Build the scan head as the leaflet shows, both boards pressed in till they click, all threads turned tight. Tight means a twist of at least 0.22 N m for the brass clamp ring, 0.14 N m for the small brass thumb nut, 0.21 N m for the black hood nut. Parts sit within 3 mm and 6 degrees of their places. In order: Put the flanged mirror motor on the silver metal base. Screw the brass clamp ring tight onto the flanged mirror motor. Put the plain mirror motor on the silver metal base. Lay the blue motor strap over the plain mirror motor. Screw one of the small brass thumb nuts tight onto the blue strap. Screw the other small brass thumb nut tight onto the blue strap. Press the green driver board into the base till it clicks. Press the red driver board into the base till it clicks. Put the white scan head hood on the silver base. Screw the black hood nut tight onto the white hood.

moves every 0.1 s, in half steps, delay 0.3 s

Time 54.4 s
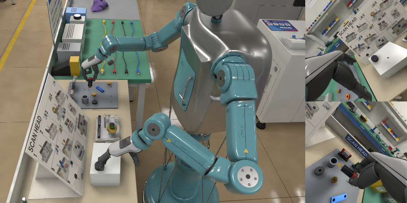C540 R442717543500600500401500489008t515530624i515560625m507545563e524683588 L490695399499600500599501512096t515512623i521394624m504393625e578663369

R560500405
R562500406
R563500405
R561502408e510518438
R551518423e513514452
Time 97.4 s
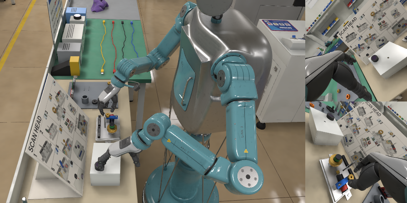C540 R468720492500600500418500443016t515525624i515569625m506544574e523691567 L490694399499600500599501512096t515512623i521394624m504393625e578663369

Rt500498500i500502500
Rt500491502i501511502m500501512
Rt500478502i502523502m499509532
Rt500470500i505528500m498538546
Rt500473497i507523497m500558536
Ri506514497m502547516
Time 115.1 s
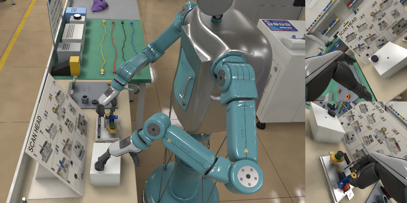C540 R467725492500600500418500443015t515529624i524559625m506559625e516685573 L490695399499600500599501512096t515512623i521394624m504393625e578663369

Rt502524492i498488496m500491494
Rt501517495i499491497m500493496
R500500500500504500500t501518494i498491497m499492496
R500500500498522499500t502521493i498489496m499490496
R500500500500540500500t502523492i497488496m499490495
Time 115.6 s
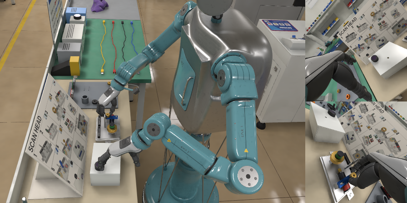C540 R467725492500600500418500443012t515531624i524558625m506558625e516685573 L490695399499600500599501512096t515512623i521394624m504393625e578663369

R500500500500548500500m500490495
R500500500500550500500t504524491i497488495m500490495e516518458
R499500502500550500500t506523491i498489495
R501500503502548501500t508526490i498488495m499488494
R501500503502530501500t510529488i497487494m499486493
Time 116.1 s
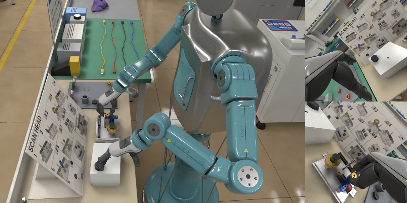C540 R467725492501600499404500473011t511531624i524557625m506558625e521690565 L490695399499600500599501512096t515512623i521394624m504393625e578663369

R500500500500512500500t510531486i496484493m499485492
Rm500486493
Rt511530487i495483493m500488494
R499500497500502500500t512530487
R499500497500522500500
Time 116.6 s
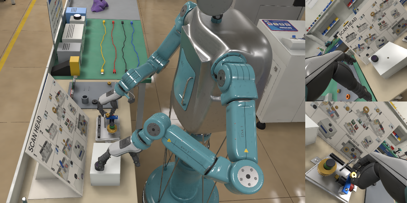C540 R467725493500600499400500496008t510533623i525557625m505555624e523692559 L490694399499600500599501512096t515512623i521394624m504393625e578663369

R500500500501540498500i497481491
R501500498501532498500
R500498496500514500500t513530486i495480491m501492496
hold
Rt513529486i489481490m501497498
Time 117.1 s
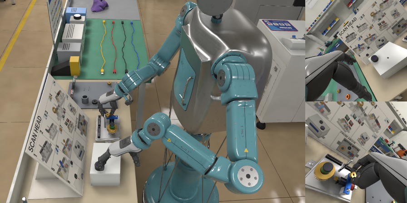C540 R467725493501600500401501515004t511535623i529556625m505551622e524693554 L490694399499600500599501512096t515512623i521394624m504393625e578663369

R498500499500500500500
Rt514528486i489479489
R499500497
hold
Rt514528486m500498499
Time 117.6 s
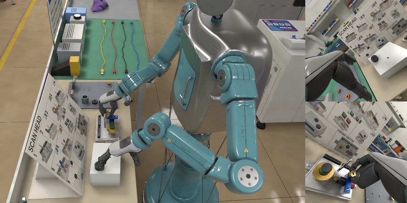C540 R468725494501600500401501517004t512536622i528558625m506550622e525693553 L490694399499600500599501512096t515512623i521394624m504393625e578663369

Rm500500501
R500500500500500500500
hold
Rt512528487i497476489m499494496
hold
Rt509523490i497479491m500497497
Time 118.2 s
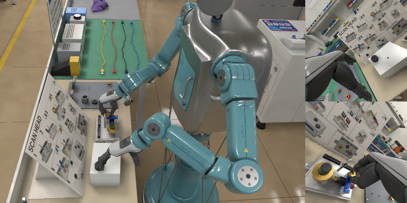C540 R468725495500600500401500517004t515536623i522560626m506549622e525693554 L490694399499600500599501512096t515512623i521394624m504393625e578663369

Rt504510497i497491497m500502501
Rt500499500i498501500m501504503
Rt500499500i499501500m500505503
Rt501499500i499502500m500504502
R500500496t502499500i499502500m500504501
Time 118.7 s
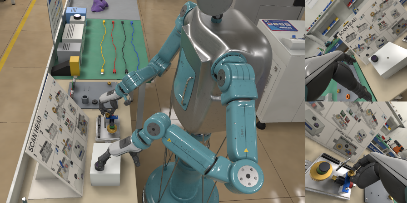C540 R468725495500600500402500517004t515535623i524561626m506546619e525693554 L490694399499600500599501512096t515512623i521394624m504393625e578663369

Rt502497500i499504500m500506501
Rt502494500i500505499m501513502
Rt501493501i501503499m501515503
Rt500496501i501500499m500510502
Rt500500501i501499500
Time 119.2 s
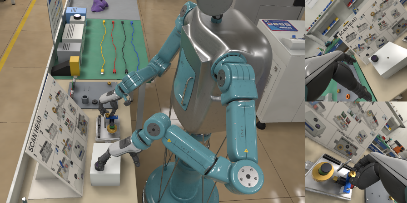C540 R468725494500600500401500517014t515531623i522565626m506554622e525693554 L490694399499600500599501512096t515512623i521394624m504393625e578663369

Rm500501501
hold
R499486495500498500500
R496472491
R498474492
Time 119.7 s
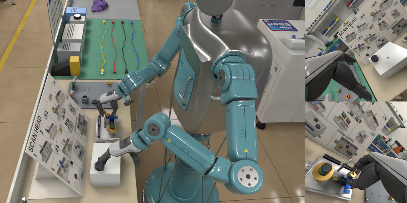C540 R468725494500600500401500517025t516527624i524566625m506567625e525693554 L490694399499600500599501512096t515512623i521394624m504393625e578663369

hold
hold
hold
R498500499500478500500t500498500i500503500m500502500
R499500497500454500500
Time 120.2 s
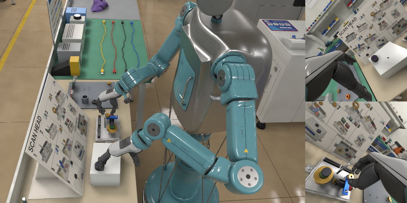C540 R467721492500600500401500516025t516527624i524566625m506567625e524692552 L490694399499600500599501512096t515512623i521394624m504393625e578663369

R501500498500444500500i500502500
R500500500498442499500
R500500500498442499500e478480559
R500500500500448500500
R500508500500468500500
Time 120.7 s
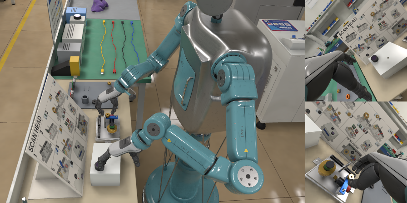C540 R467721492501600500402501479029t515525624i524569625m506569625e521690562 L490694399499600500599501512096t515512623i521394624m504393625e578663369

R500516500498488499500
R500518500
R500516500
R500512500
hold
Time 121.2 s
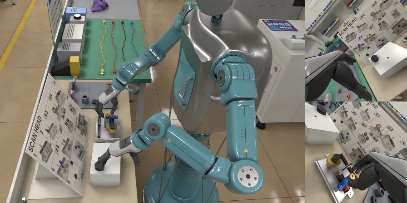C540 R467723492501600500411501455029t515525624i524569625m506569625e519688569 L490695399499600500599501512096t515512623i521394624m504393625e578663369

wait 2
R501498498t500505500i500496500m500495500
hold
Rt500505500i500495500m500495500
Rt500504500i500495500m500494500
Rt500499500i500495500m500495500
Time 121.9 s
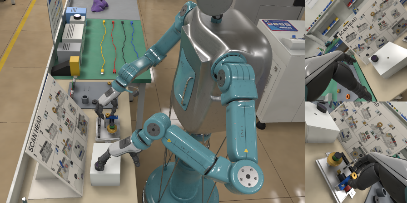C540 R467725492501600500411501455024t516527624i524567625m506566626e519688569 L490694399499600500599501512096t515512623i521394624m504393625e578663369

Ri500495500m500494500
Ri500495500m500499500
Ri500495500m500500499
Ri500495500
Rt500507499i499497499m500495498
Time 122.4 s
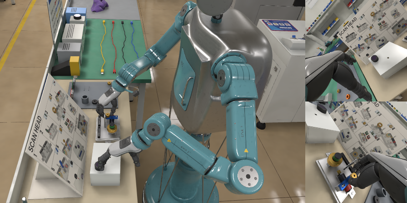C540 R467725492501600500411501455016t516528625i524559625m507560626e519688569 L490695399499600500599501512096t515512623i521394624m504393625e578663369

Rt501518495i498493497m499490496
R502500501500502500500t502522492i498491495m499488495
R502500501499516502500t502524491i498489495m499487494
R499500502501532503500t502522492
R499500502502540501500t502523491m499486493
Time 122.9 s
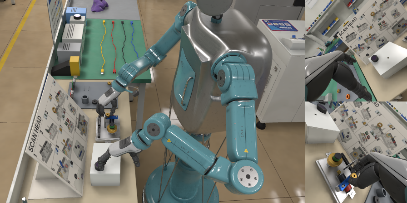C540 R467725492501600500411501455012t516531624i524556625m506559625e519688569 L490695399499600500599501512096t515512623i521394624m504393625e578663369

R499500502500542500500t503527489i497488495m499484492
R499500502500542500500t505530487i496486494m499483491
R499500502500538500500t506531487m499481491
R499500502500524500500t506531486i497486494
R501500503500510500500m496480490
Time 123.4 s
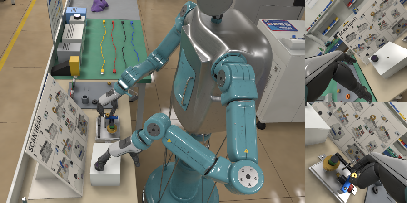C540 R467725492500600500401500484010t513532624i524555625m507559625e524692560 L490695399499600500599501512096t515512623i521394624m504393625e578663369

hold
Rt509531486i497489495m495479489
hold
hold
R498500503501518498500e497500486
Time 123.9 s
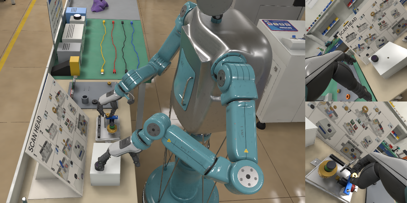C540 R467725492500600499400500499010t512533623i524554624m508560626e525693556 L490695399499600500599501512096t515512623i521394624m504393625e578663369

R498500503501532498500
R499500502502524501500i496487494
R499500502502510501500
R500500504
Rt498526489i498487495m500477488
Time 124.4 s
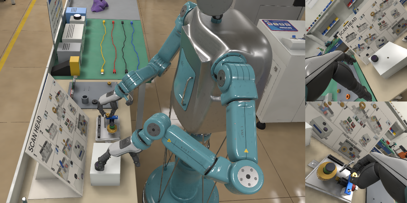C540 R467725492500600500401500512009t513533623i524555624m505559626e525693552 L490695399499600500599501512096t515512623i521394624m504393625e578663369

Ri498487495m500483492
Rm500483491
R508498502t495515493i497485494
R508490502t494506497i498492496m499490494
R508482502t490489503i499505499m501504498
